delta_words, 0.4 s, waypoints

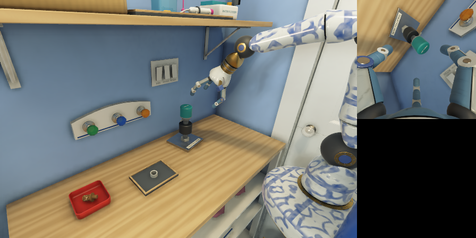R 118 271 778, -45 82 34, -65 -57 50, 109, tips 0 -63 146, 54 31 146, -54 31 147. Camera 552, 1 45 89, 100 -2 0

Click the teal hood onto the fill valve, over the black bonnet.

done
